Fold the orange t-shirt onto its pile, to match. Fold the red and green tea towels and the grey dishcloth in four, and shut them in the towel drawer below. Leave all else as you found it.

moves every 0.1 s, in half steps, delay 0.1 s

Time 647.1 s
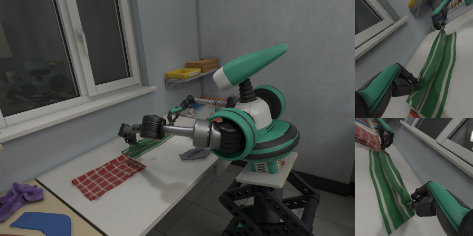C520 R473646626465594498406465494000t514551620i524558626m504551624r487549621l472551609e579611582 L416646554495594534512534407000t515453624i524447627m502454625r487453622l472451610e466585450

R471480524501522519500 L470478522520478503500
R471480524502522521500 L472482522521478505500
R470482522502522521500 L473484523519478505500
R472488522502524521500 L471488524520478507500
R471490524504524522500 L471490526521478509500
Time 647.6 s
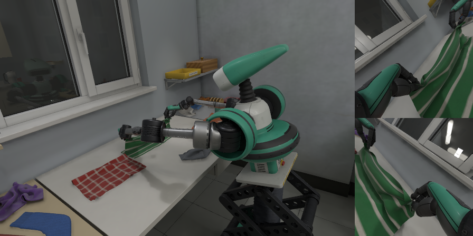C520 R465641633450586507415450512000t514551620i524558626m504551624r487549621l472551609e578614580 L408641561484586548528551418000t515453624i524446627m502454625r487453622l472451610e465590451

R467494526507524523500 L470492527521476511500
R463494527507526523500 L468492529521474511500
R465496526509528522500 L467494530521474511500
R466494524509526522500 L470496529521478511500
R473496519507522519500 L476496522517482511500
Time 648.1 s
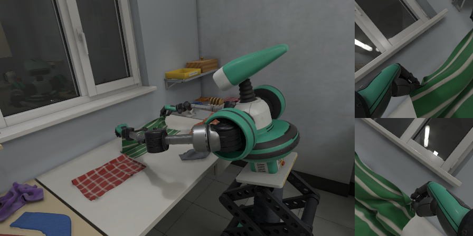C520 R456639640437574524431433526000t514551620i524558626m504551624r487549621l472551609e572617576 L399639569465574557538567436000t515453624i524446627m502454625r487453622l472451610e469604456

R482498514504516511500 L483500511512486508500
R497502503503504501500 L496502501503496501500
R510504494497492493500 L511506489494508496500
R521506488494484485500 L518502485488516492500
R522506485494478483500 L519508482484520491500
